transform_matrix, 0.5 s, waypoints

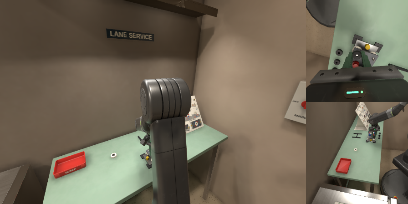R 454 184 60, 0 0 -100, 29 96 0, 26. Base. Camera -80 28 606, 90 27 -35, 29 -96 0
matrix: -0.958 0.288 -0.001 0.454 0.288 0.958 0.002 0.184 0.002 0.002 -1.000 0.060; gripper: 0.026
base: 0.000 0.000 0.000

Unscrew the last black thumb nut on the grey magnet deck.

matrix: -0.936 -0.353 0.005 0.454 -0.353 0.936 0.001 0.184 -0.005 -0.001 -1.000 0.060; gripper: 0.041
